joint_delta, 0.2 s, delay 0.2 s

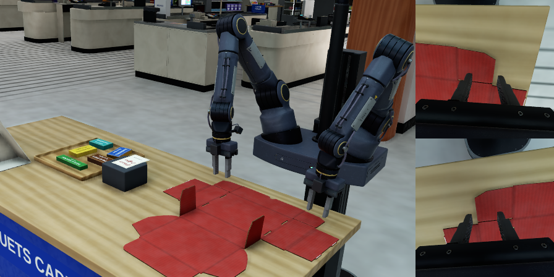R joints -2 35 -7 119 -26 27 25, 392 -204 49, 1 8 -100, 9 99 8, 45. L joints -2 39 -3 111 -25 32 16, 430 183 49, 0 -8 -100, 10 99 -8, 45. Torso joints 530. Base. Camera 1685 635 702, -77 -54 -32, -59 81 5

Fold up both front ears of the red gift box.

R500512496499497491502500 L497511494499496493505500 B500500500
